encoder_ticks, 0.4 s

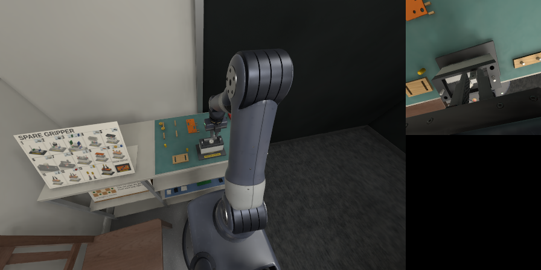R joints 5 31 100 1 49 -5, 458 -24 132, 1 0 -100, -1 -100 0, 17. Torso joints 514. Base. Head -13 52. Camera 14 151 732, 60 -15 -79, -23 -97 1
2106,2402,3182,2057,2603,1992,17,514,0,0,2048,1898,2639

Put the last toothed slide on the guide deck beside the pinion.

2107,2394,3179,2056,2614,1991,27,514,0,0,2048,1898,2639
